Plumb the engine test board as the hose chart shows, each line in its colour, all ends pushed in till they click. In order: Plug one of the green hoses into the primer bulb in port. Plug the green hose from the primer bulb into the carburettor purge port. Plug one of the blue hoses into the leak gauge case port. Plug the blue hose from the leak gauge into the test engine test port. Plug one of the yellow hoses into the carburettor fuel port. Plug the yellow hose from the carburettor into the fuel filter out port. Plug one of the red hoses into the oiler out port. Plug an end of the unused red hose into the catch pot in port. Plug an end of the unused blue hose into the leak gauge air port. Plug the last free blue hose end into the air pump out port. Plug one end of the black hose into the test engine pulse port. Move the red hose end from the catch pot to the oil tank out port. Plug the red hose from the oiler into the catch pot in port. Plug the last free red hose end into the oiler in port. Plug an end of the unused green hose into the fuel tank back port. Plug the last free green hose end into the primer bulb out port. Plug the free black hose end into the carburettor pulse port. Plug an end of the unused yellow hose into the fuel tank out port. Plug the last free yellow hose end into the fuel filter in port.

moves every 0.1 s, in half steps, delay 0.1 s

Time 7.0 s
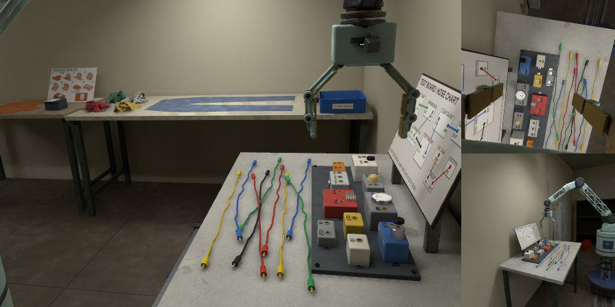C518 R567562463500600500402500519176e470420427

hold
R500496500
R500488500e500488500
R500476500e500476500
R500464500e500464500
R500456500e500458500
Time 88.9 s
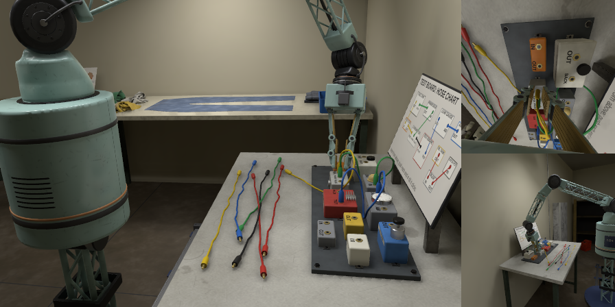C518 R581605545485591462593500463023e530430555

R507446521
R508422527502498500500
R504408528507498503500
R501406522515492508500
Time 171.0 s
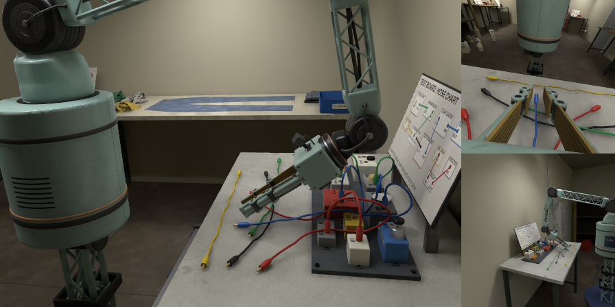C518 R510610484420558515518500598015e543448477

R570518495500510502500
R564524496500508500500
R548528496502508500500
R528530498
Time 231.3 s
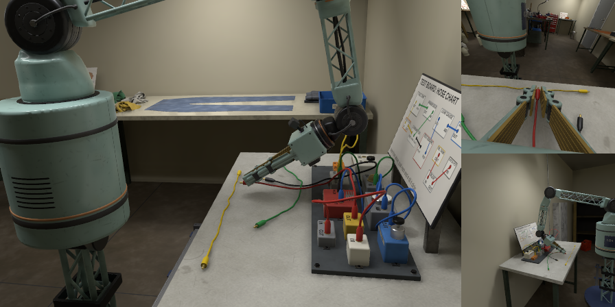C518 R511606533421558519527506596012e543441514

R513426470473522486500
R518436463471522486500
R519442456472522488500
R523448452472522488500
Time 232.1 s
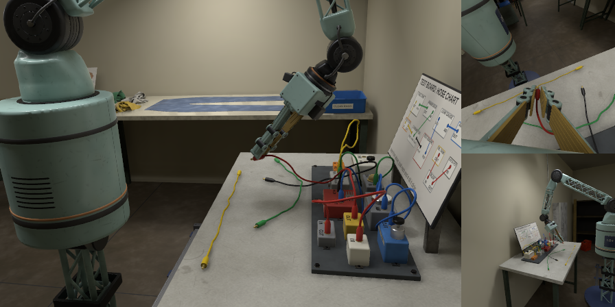C518 R518582516441579516561530573012e525403501

R526456445469520485500
R528458447469522485500
R528460447469522485500
R532464446470522487500
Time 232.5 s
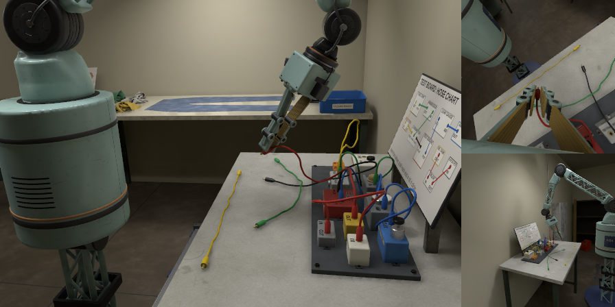C518 R524573504452588509576536554012e515390498

R534468446470522487500
R540474447469522485500
R544478446469520485500
R546482448467520485500
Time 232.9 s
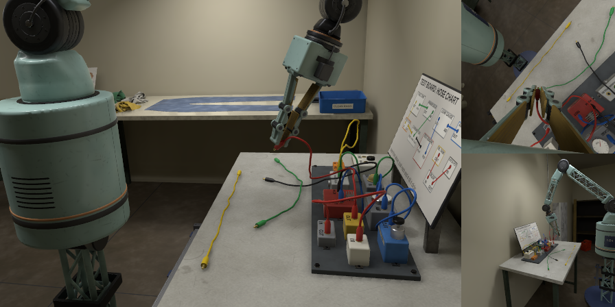C518 R531567493462592499587536533012e509383497

R548486448467522485500
R551490449467522483500
R553496449467522483500
R553506451467522483500
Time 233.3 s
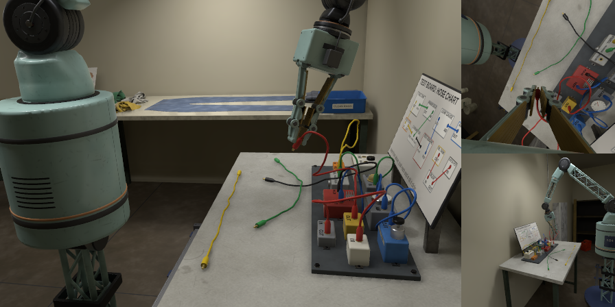C518 R541564482470594485594532510012e508382498

R553518453467522485500
R546536458469522483500
R541552467469520483500
R529568479467520483500
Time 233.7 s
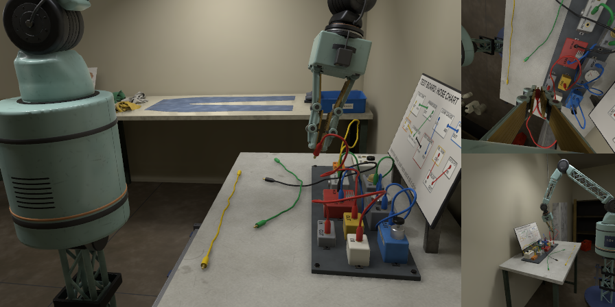C518 R550569473475593471597522488012e514389500

R517576489467520483500
R508582499469520481500
R504582501471518482500
R503580504478514487500
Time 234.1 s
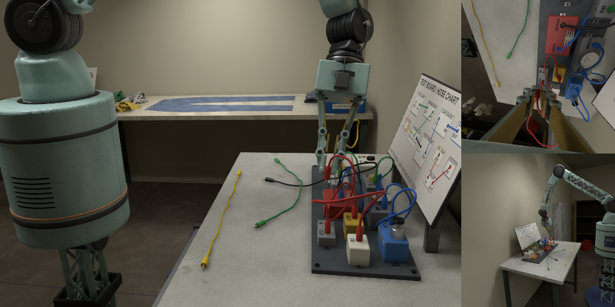C518 R554584471479587456595508469012e525404508

R503574504487508492500
R500564502493502495500
R500554500
R500544500
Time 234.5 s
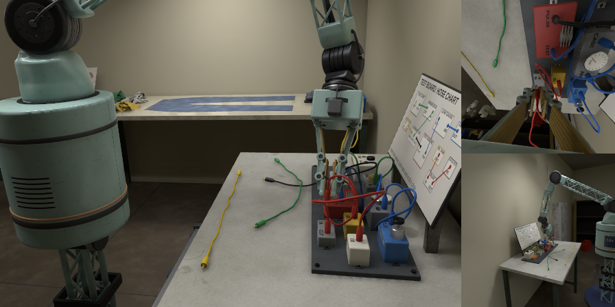C518 R554598471479584449593501463012e533417512

R500534500
R500528500
R500522500
R500520500
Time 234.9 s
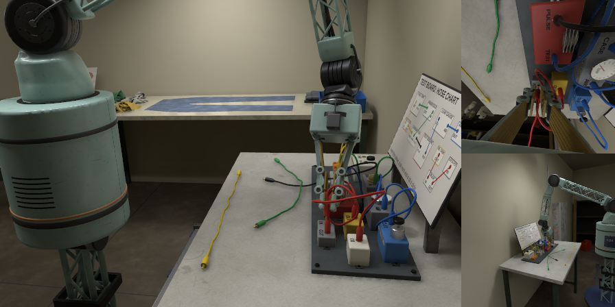C518 R554605471480584449593500464012e535422512

R500516500
R500510500
hold
hold
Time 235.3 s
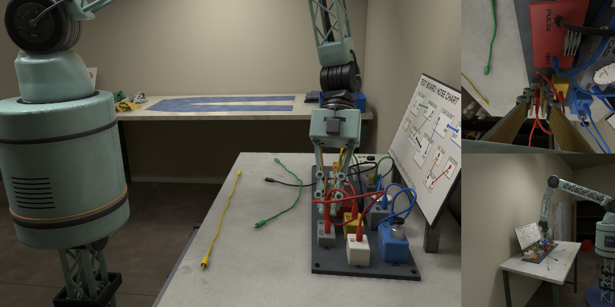C518 R554607471480584449593500464012e536424512

R500512500
R500520500
R500520500
R500518500
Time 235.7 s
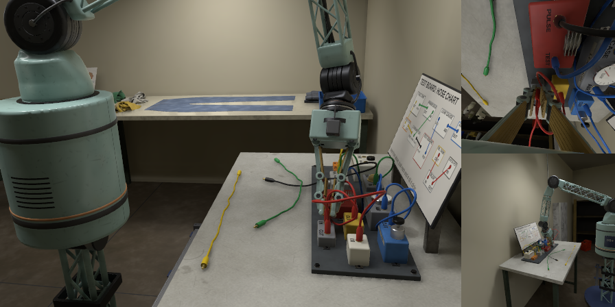C518 R554609471480583448593500464012e537425513

hold
hold
R500514500
R500516500
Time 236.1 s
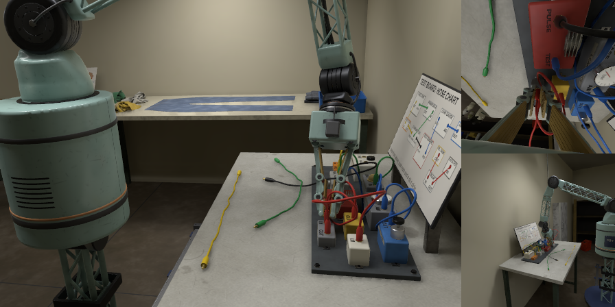C518 R554609471480584449593500464012e537425512

hold
hold
R500506500
R500496500
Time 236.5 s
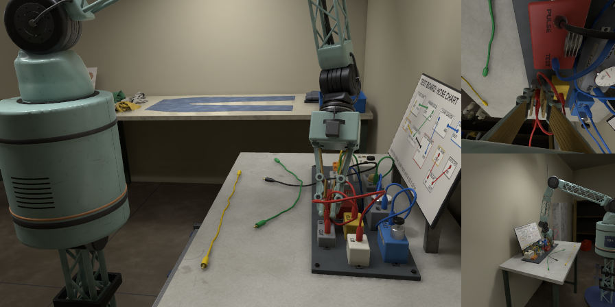C518 R554609471480583449593500463012e537425512

R500494500502500500500
hold
hold
hold
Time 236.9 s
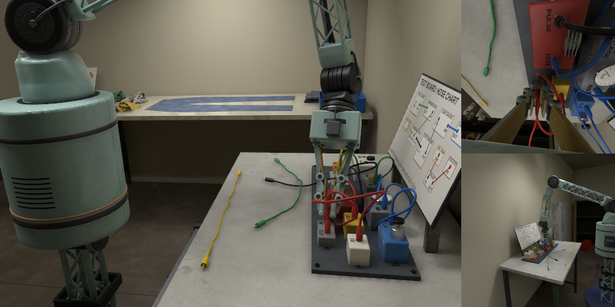C518 R554609471480584450593501463012e536424511

R500504500
R500512502
R500520502
R500524500
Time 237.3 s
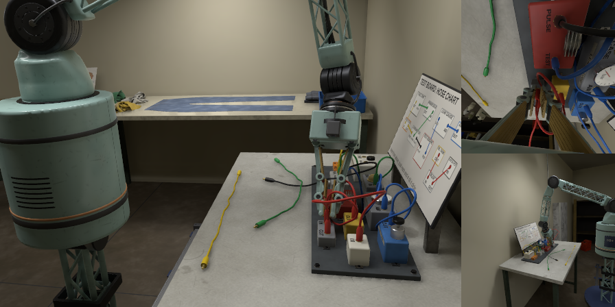C518 R554609471479584449593500463012e537425512

R500526500
hold
hold
hold
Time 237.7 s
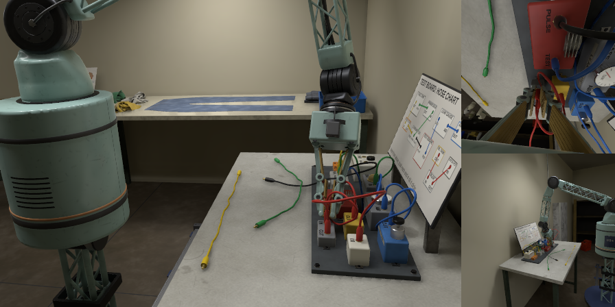C518 R554609471480583448593500463012e537426512

R500516498
R500504500
R500488500
R500472500
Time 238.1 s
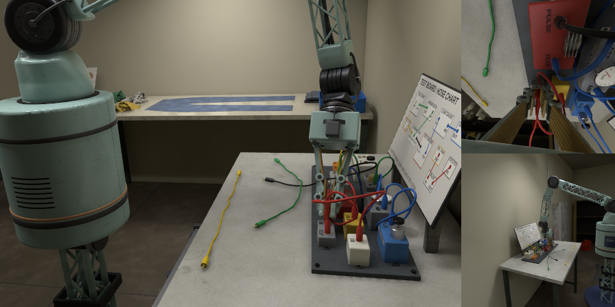C518 R554609471480584449593500464012e536424512

R500456500
R500452500
R500464500
R500476500
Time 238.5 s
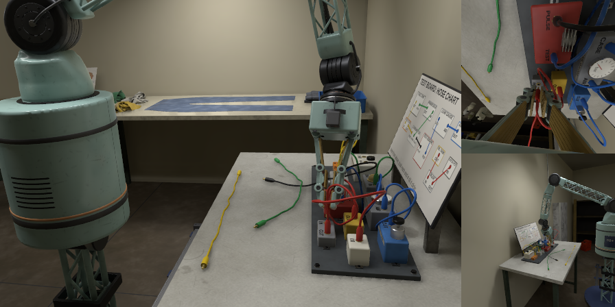C518 R554601471481584450593499464012e532417511

R498486500
R500496500
hold
hold
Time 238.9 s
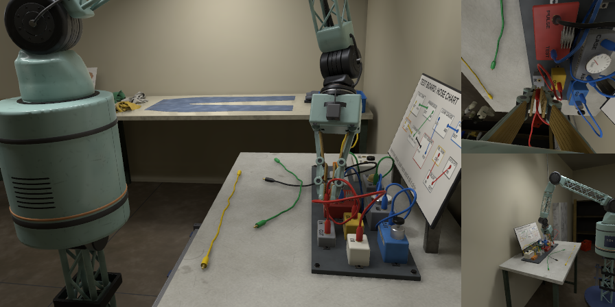C518 R554598471480584450593500464012e532416511

hold
hold
hold
R500500500500496500500
R498500500500492500500
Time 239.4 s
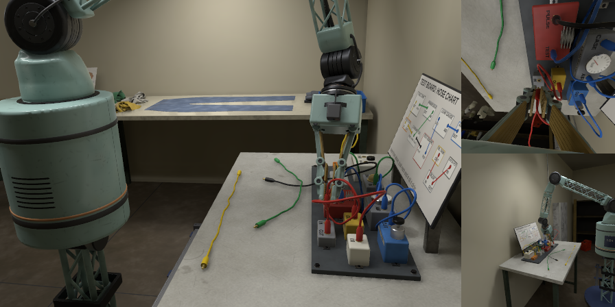C518 R554598471481584449593500464012e532415512

R496502503500486500500
R496502503500480498500
R496504501500472498500
R496504501500464498500
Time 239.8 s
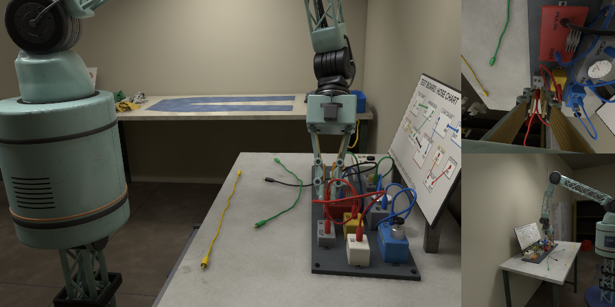C518 R553599471488584447597500478012e531414513

R494506501498460500500
R492504501498460500500
R494504501500462502500
R496502501501472504500
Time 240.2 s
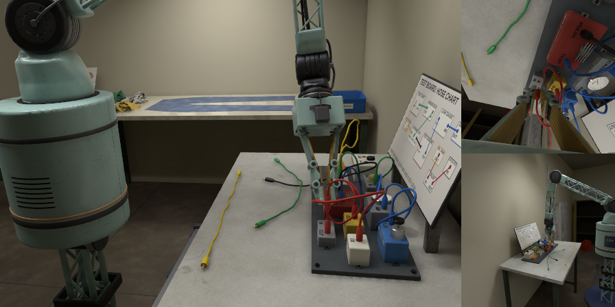C518 R552600471503584446600500506012e530412516

hold
hold
hold
R502502500500502500500
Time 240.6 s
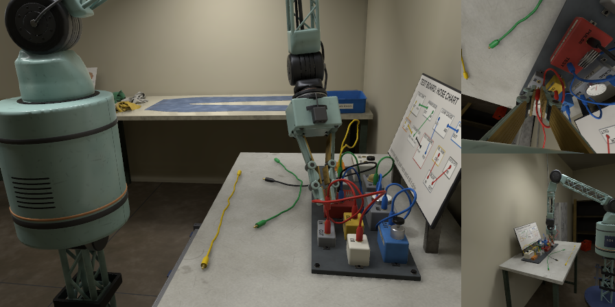C518 R552600471505584446599502512012e530412516

R502502500502506500500
R502504500502512500500
R502506500500518500500
R504510499500524500500
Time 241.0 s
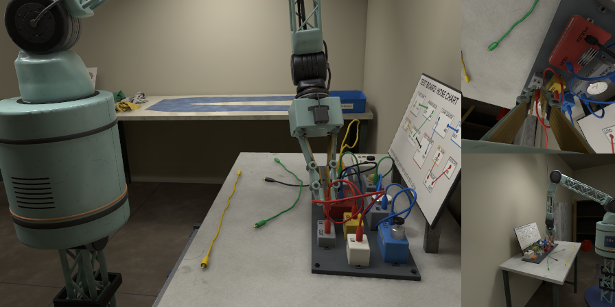C518 R552601471501584446600501504012e530413515

R504512499500528498500
R502510498500524498500
R502508498500518498500
R502510500500512500500
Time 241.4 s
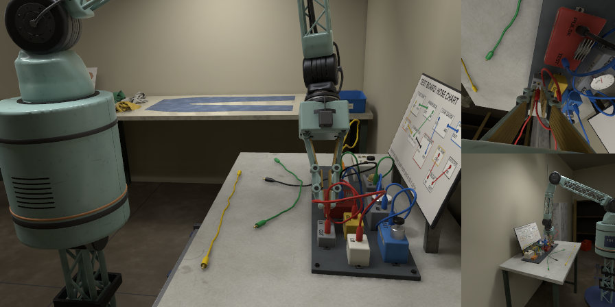C518 R553603471493584446599500487012e532417514

R502514500
R500518500
R500518500500500498500
R500516502
